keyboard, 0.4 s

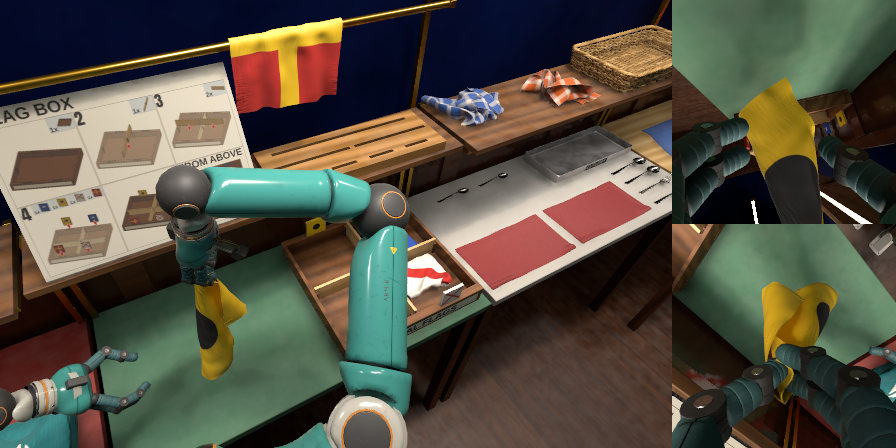R -221 612 476, -10 98 19, -24 16 -96, 0, tips 0 -5 146, 12 2 147, -12 7 147. L -391 831 387, 64 55 54, -47 -28 84, 50, tips 0 34 145, 12 -33 147, -12 -33 147. Base. Camera 1795, 1 71 70, 100 -2 0

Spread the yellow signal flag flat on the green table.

R> d1 s1 k3 e12 j1
